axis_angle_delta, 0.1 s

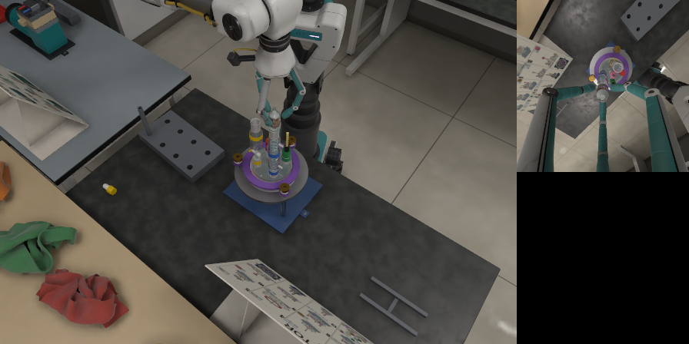R 485 18 414, 0 0 -100, -98 18 0, 35, tips 0 -24 200, 20 12 199, -21 12 199. Base. Camera 1116 190 1130, -54 -18 -82, -29 96 -2

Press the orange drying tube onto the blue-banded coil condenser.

position: 0.0 0.0 0.0; rotation: 0.81 -0.11 -0.57 0.2; gripper: 2.5; thumb: 0.0 0.6 0.0; index: -0.4 -0.2 0.0; middle: 0.4 -0.2 0.0
base: 0.0 0.0 0.0
